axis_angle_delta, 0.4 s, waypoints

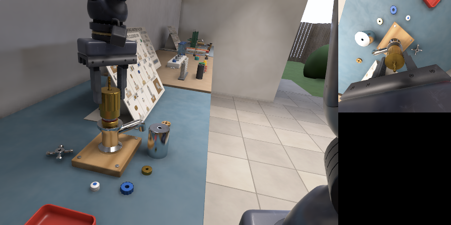R 444 -270 1022, 0 0 -100, 77 64 0, 47. Camera 353 172 1194, -10 -90 -42, -99 6 11

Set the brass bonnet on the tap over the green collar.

position: 0.0 0.0 -1.4; gripper: 3.7
